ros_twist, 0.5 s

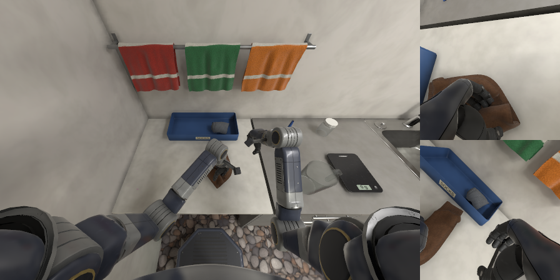R 490 -200 442, 0 0 -100, 98 17 0, 43, tips 15 18 124, 21 75 125, 4 76 125, -13 76 122, -28 78 109. L 402 -45 309, -31 31 -90, -63 64 44, 43, tips 15 -17 124, 21 -74 125, 4 -75 125, -13 -77 122, -28 -78 109. Base. Head 0 52. Camera 109 -1 984, 62 0 -79, 0 -100 0

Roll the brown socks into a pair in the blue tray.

right_twist: {linear: {x: 0.000, y: 0.000, z: 0.000}, angular: {x: 0.00, y: 0.00, z: 0.00}}
right_gripper: {position: 0.042}
right_thumb: {thumb_x: 0.000, thumb_y: 0.000, thumb_z: 0.000}
right_index: {index_x: 0.000, index_y: 0.000, index_z: 0.000}
right_middle: {middle_x: 0.000, middle_y: 0.000, middle_z: 0.000}
right_ring: {ring_x: 0.000, ring_y: 0.000, ring_z: 0.000}
right_little: {little_x: 0.000, little_y: 0.000, little_z: 0.000}
left_twist: {linear: {x: 0.021, y: -0.015, z: 0.001}, angular: {x: -0.19, y: -0.21, z: 0.10}}
left_gripper: {position: 0.049}
left_thumb: {thumb_x: -0.001, thumb_y: -0.004, thumb_z: 0.000}
left_index: {index_x: 0.000, index_y: -0.002, index_z: 0.000}
left_middle: {middle_x: -0.002, middle_y: -0.002, middle_z: 0.001}
left_ring: {ring_x: 0.000, ring_y: 0.004, ring_z: 0.002}
left_little: {little_x: 0.001, little_y: -0.002, little_z: 0.001}
cmd_vel: {linear: {x: 0.000, y: 0.000}, angular: {z: 0.000}}
head: {pan: 0.00, tilt: 0.00}
